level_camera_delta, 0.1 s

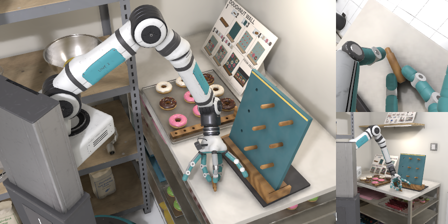R 127 1111 909, 3 71 -71, -4 71 71, 32, tips 0 -28 147, 104 -34 135, 14 19 148, -12 16 146, -104 -34 135. Base. Camera 1146, -2 66 75, 100 3 0

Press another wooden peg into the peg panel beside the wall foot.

R500495500500500500497t500500500i500500500m497500499r503500499l500500500 B500500500
